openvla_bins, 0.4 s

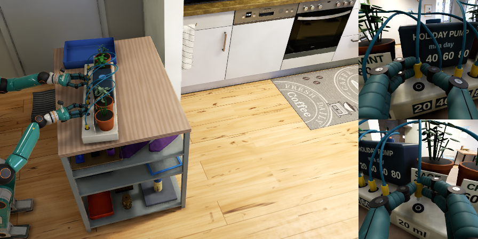R -498 -65 1746, 82 -32 47, 57 51 -65, 5, tips 0 -11 144, 12 11 146, -12 12 147. L -539 -217 1904, 100 9 3, -5 76 -64, 6, tips 0 11 144, 12 -11 146, -12 -12 146. Base. Camera 1293, 2 -71 -70

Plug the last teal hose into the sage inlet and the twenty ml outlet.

125 137 134 128 128 128 0 128 128 128 128 128 128 128 128 128 129 134 135 130 127 129 0 128 128 128 128 128 128 128 128 128 128 128 128
